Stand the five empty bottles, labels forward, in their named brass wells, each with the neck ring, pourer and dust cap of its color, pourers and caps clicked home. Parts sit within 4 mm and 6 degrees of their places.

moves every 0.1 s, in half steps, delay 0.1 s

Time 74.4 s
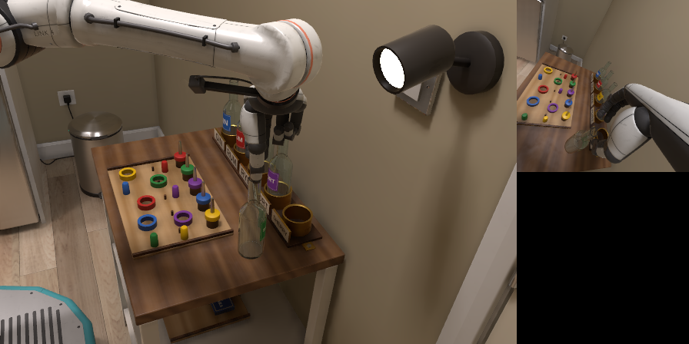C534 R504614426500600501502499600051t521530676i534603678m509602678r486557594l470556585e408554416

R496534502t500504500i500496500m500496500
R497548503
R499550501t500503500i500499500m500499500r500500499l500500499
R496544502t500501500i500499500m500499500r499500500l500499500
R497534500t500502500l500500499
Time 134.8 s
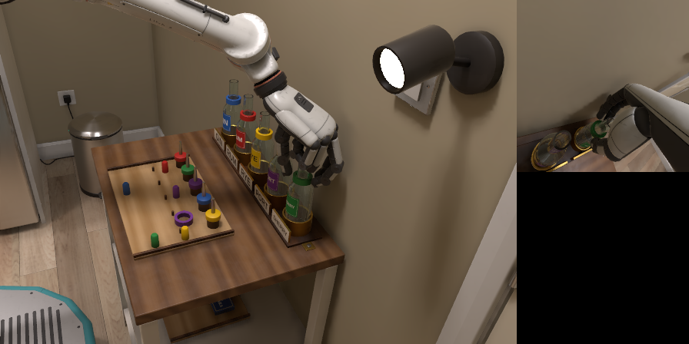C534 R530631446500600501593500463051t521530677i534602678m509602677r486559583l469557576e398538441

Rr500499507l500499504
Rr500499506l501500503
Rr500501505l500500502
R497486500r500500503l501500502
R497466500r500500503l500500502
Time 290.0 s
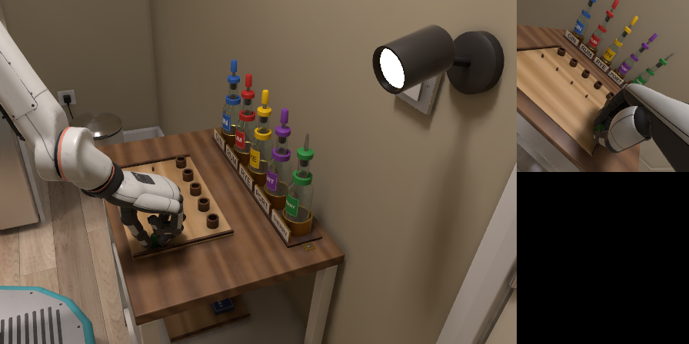C534 R454662425501600501583498555009t521549677i533581678m509578678r486557594l470556584e368518423

Rt502520494i499490497m499494496r500500496l500500496
R500488500t502520493i498490496m500492496r500500496l501501496
R500468500i498489496m500491496r500500496l501501496
R513446504500504500500t502512496i498491497m500494497r499500496l501501497
R534432510500512500500r499500496l500501497
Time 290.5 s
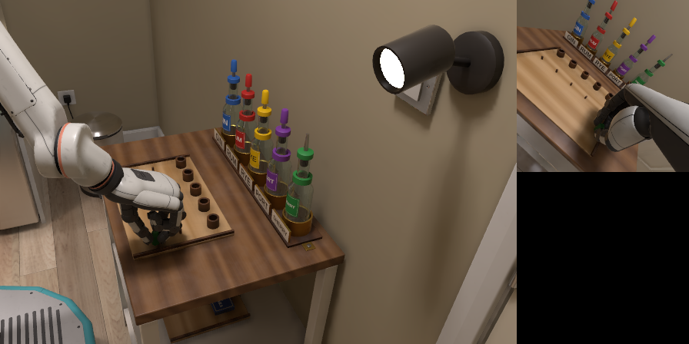C534 R454658425501600501584498555004t521554676i534579678m509579677r486557588l470557579e363516424

R556428516500520500500t502514496i497491497m499493497r500501496l500501497
R569432520499526501500t502517495i497490497r500501496l500501497
R567444518499524501500t503519494i497489496m499492497r500501496l500501497
R554456515500520500500r500501497l500501497
R543464512501516499500r500502497
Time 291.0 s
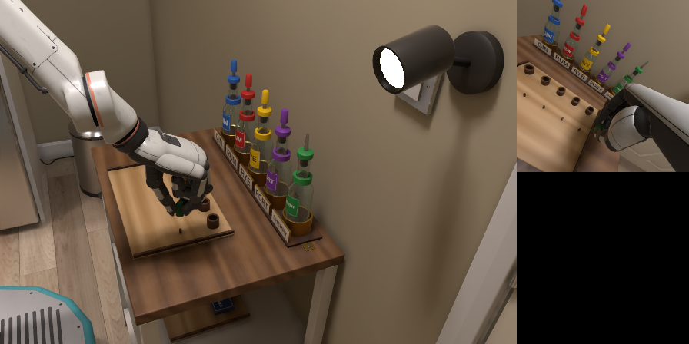C534 R470641430501600500593499537004t521553676i534579679m509578678r486558582l469559574e361515429

R537466513500514497500t502515495i498490496m500493497
R536468511499514499500t502513496m500494498r499502499
R537468510500514500500i498491497m500495498r499502499
R537468510501514499500t502515495i498490497m499494497
R537466510500514497500t502514496i498491497
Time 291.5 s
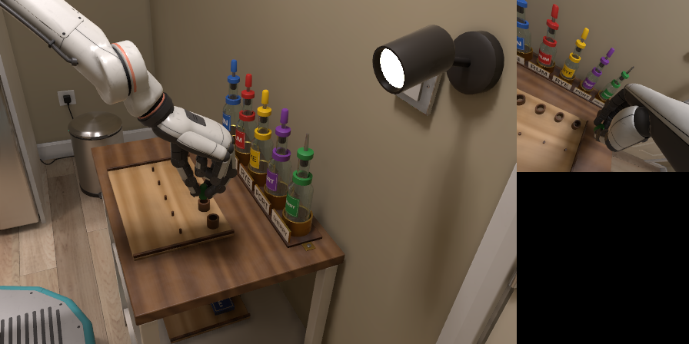C534 R481632433501600501597499524004t521553677i534579679m509578678r486561580l469559573e362515431

R539466511499514499500t502513496m500495497
R539466511499514499500t502514495m500495497
R537468510499516499500t503516495i497490496m500494497
R537468510499516499500t502514496i498491497m500495498
R546462512500516500500t503516495i498490496m500494497
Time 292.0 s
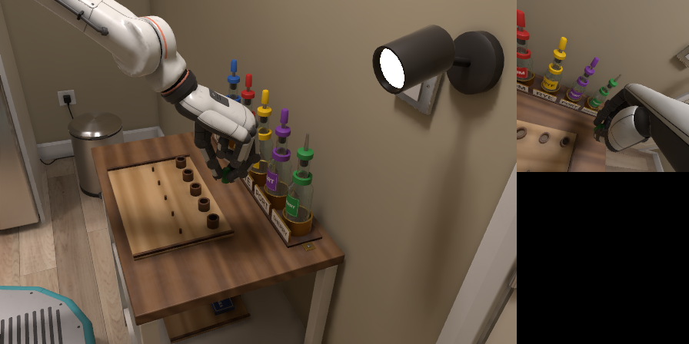C534 R492623435501600500599499510004t521553676i534578679m509578677r486561579l469559572e366516433

R562446519500522500500t503518494i497489496m500493497
R573438521499528499500t503519494i497488496
R577434522499530499500
R579436521499528499500
R579434521499528499500
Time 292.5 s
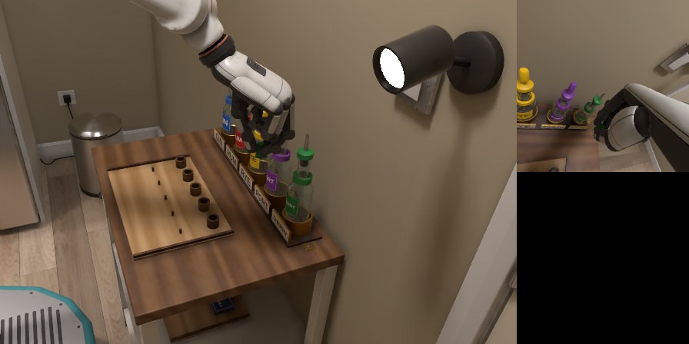C534 R511608441501600500599499487004t521553677i534578679m509578678r486561579l469559572e378522436

R576438521499528499500
R573444521500526497500
R557470517500522497500
R532506510499512499500
R510522504499504499500
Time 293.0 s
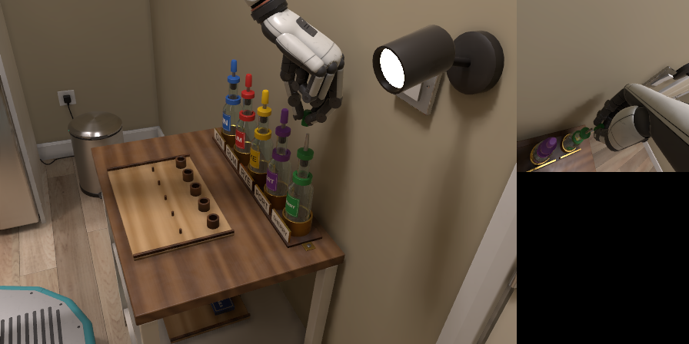C534 R529596446501600500593499464004t521553677i534578679m509578678r486561579l469559572e394533441

R500512500t503515495i497489495m499494497
R497500500t503512496i497490496m499495498
Rt503513496
hold
R497500500501500499500
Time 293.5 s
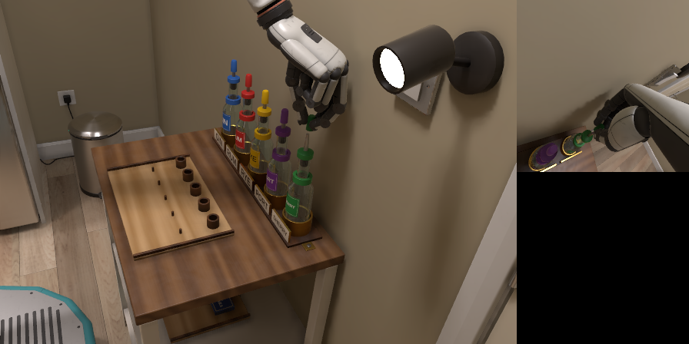C534 R530599446501600499593498463004t521553677i534578678m509578678r486561579l469559572e394534441

R496504499503500497500
R493508496504500496500
R493510496504500496500
R496512496
R497514497
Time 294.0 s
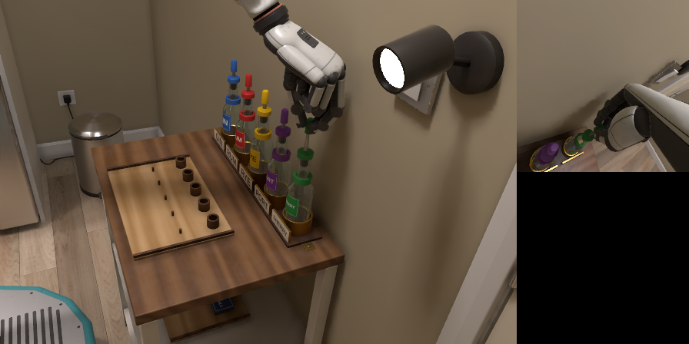C534 R530601446504600502593497463004t521553677i534578678m509578678r486561579l469559572e391532440

R497518500
R497524500
R497530500
R499530499
R497526500
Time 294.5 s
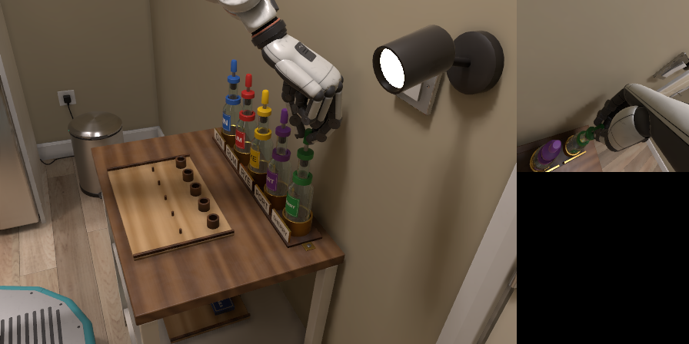C534 R530607446505600502593496463004t521553677i534578678m509578677r486561579l469559572e392532441

R496538499t503515495i497489496
R496538499t503517494i497488495m500495498
Rt502519493m500494497
R496514499t502519494m500494498
R496502499m500495498
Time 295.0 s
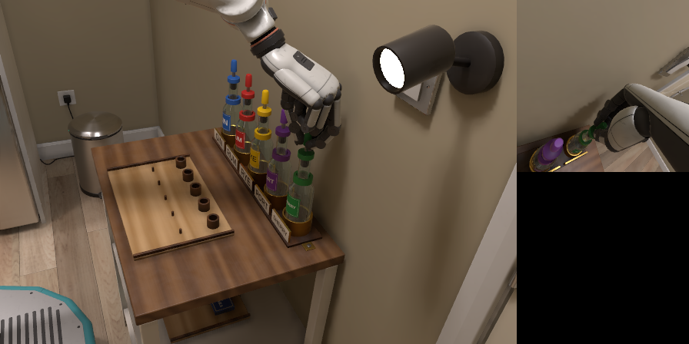C534 R530610446505600502593496464003t522552676i533577678m509577677r486561579l469559572e392532441

R497492497
R499484499
R497476500t502516495i498489496m500495498
R497472500t502518494m500494498
R497478500t502519494i497488496
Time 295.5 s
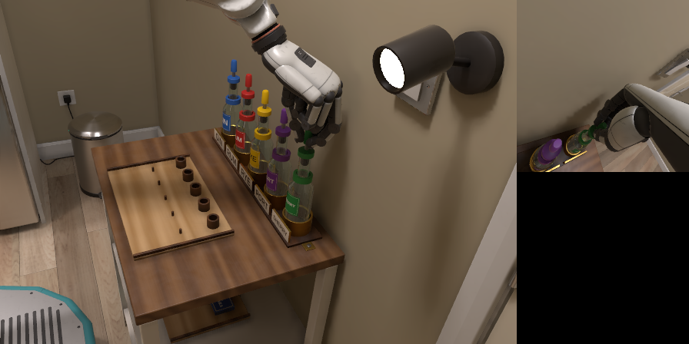C534 R529607446504600502593497463004t522553677i534578678m509578677r486561579l469559572e392532440

Rt501516495i497489496m500495498
Rt501518494i497488495m499494497
R499494499t502519494m499493497
hold
R497498500
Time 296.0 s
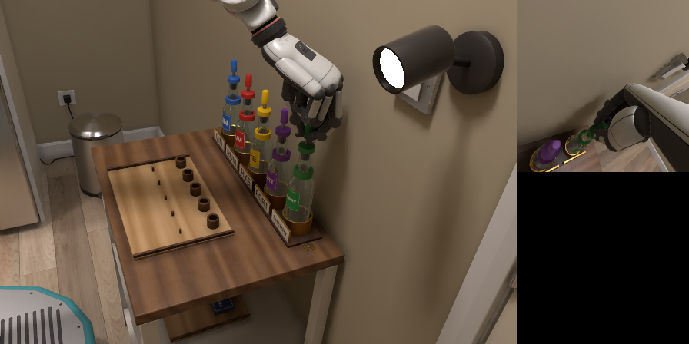C534 R530605446504600502593497463003t522553677i534577678m509578678r486561579l469559572e392532440

R497504500500504500500
R497508500500506500500
R497510500501506499500
R497510500500504500500
R497508500500504500500
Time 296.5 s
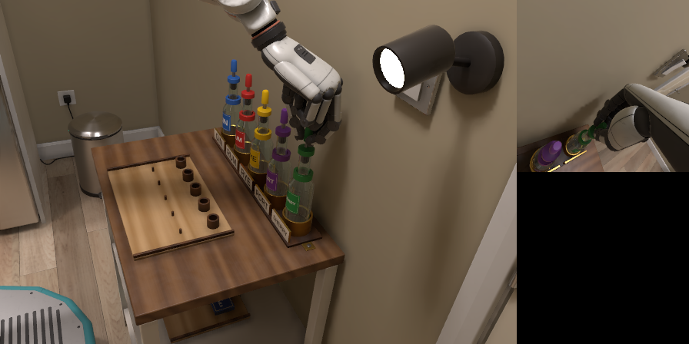C534 R529608446505600502591497460003t522553677i534577678m508578678r486561579l469559572e392532441

R499506501500504500500
hold
R497498500
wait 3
R499498499t501514496i497491497m500495498
Rt500505499i499497499m500498499
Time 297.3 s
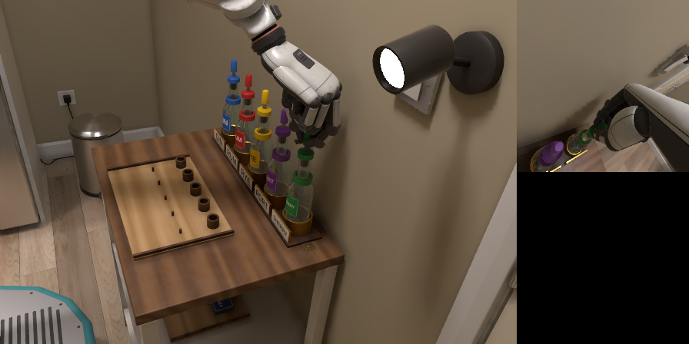C534 R529610446504600502591497458003t522553677i534577678m509578678r486561579l469559572e392533441

Rt500499500i500501500m500501500
R497498500
Rt500499500i500502500m500502500
Rt500498500i500502500m500503500
Rt500495500i500506500m500506500r500499502l500499502
Rt500489499i500512499m500511500r500500505l500500504
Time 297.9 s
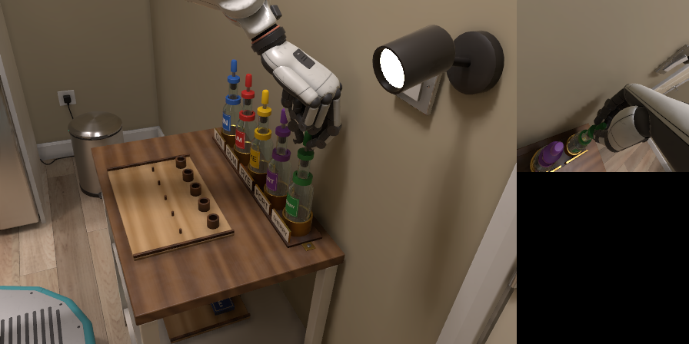C534 R530609446504600502591497458012t522548677i534582678m509583678r486561580l469559573e393533441

Rt500486499i500515500m500515500r500498505l500499505
Rt500484500i500517500m500517500r500497509l502496505
Rt500484500i500517500m500517500l502497505
Rt500483500i500517500m500517500r500501505l501499505
Rt500485500i500515500m500515500r500500503l500501504
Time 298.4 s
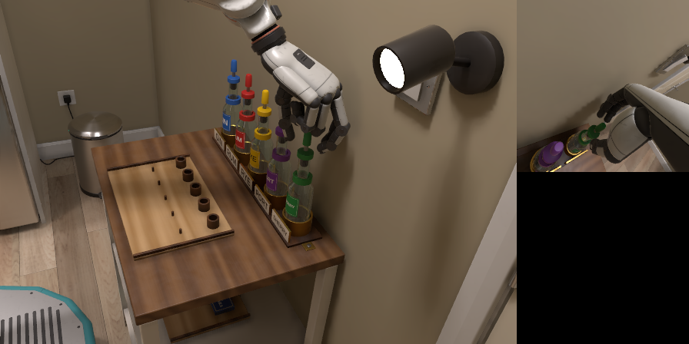C534 R530609446504600502591497458062t521525677i534608678m509609678r486558591l470556581e393533441

Rr500500503l500500503
hold
Rr500499501
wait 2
R497494500
R497478500
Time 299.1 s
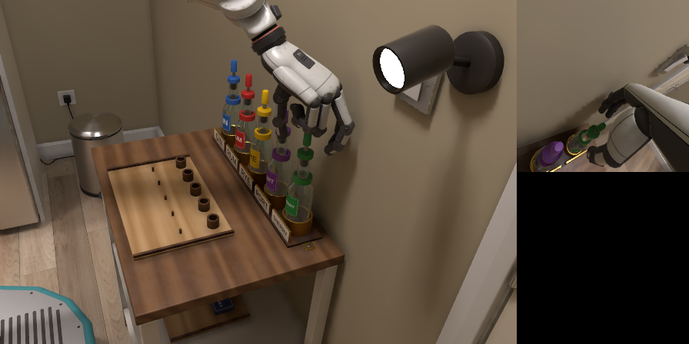C534 R529609446504600502591497458081t521515677i534617678m509618678r486557594l469555584e392533441

R493458502
R472446512
R447446525
R426456533497498500500
R414470538
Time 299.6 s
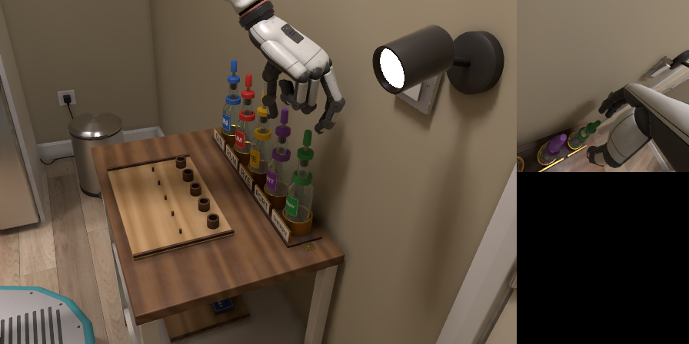C534 R519597450505600501591496458081t521515677i534617678m509618678r486557594l469555584e382525442

R411478540500498503500
R411478540499498504500
R408476541499498504500
R410476539499498504500
R410478539499498504500
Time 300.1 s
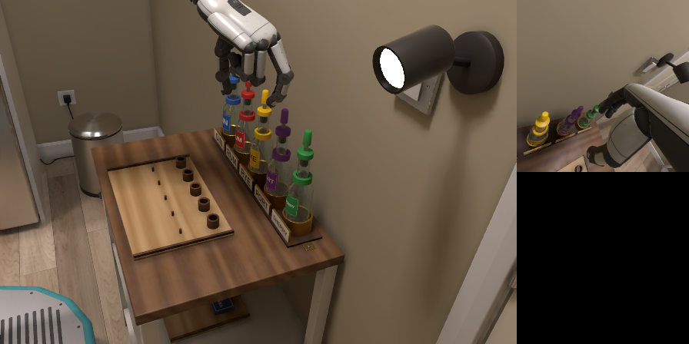C534 R495591461505600501592496460081t521515677i534617678m509618678r486557594l469555584e361515442

R410478542499498504500
R411478540
R410476539499498504500
R410476539499496504500
R411476540
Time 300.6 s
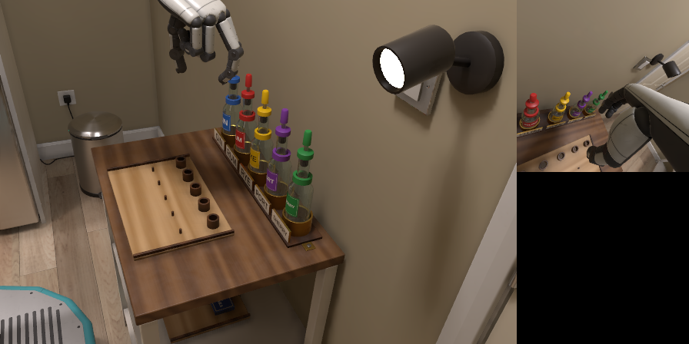C534 R471585473504600499592496462081t521515677i534617678m509618678r486557594l469555584e343511438

R414478538500498506500
R421480536500498506500
R440486527
R458490519
R479494508
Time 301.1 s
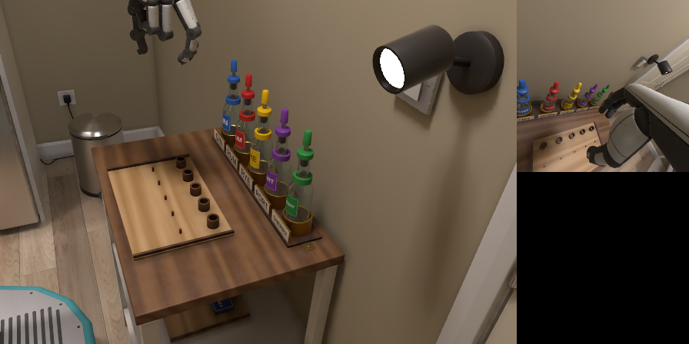C534 R453581481503600499593497463081t521515677i534617678m509618678r486557594l469555584e332510433

R493498502
hold
hold
hold
hold
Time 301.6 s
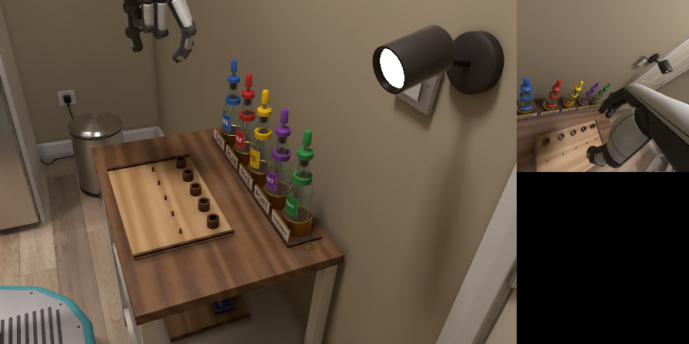C534 R452581482502600499593498463081t521515677i534617678m509618678r486557594l469555584e332510433

hold
R500498497
hold
hold
hold
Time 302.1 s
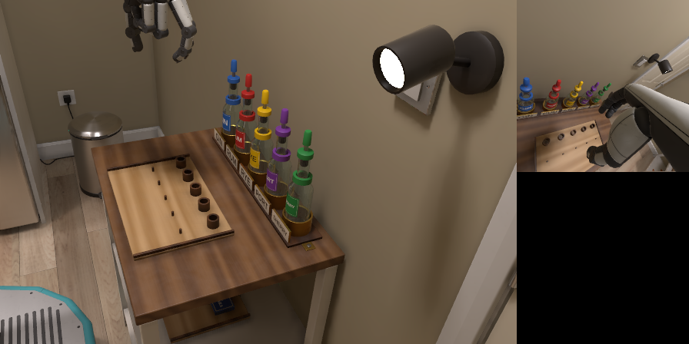C534 R452580481501600499593498463081t521515677i534617678m509618678r486557594l469555584e332510433

hold
hold
hold
hold
hold
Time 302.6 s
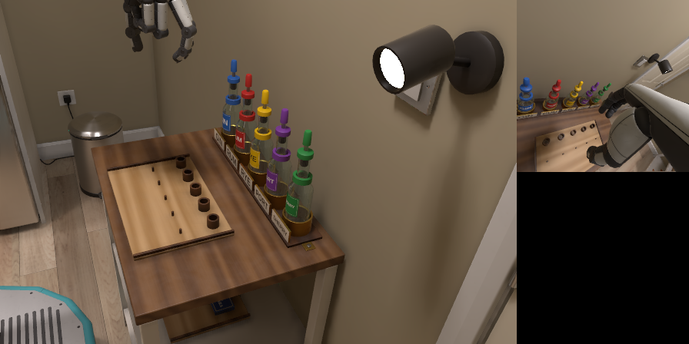C534 R452580481501600499593498463081t521515677i534617678m509618678r486557594l469555584e332510433

done
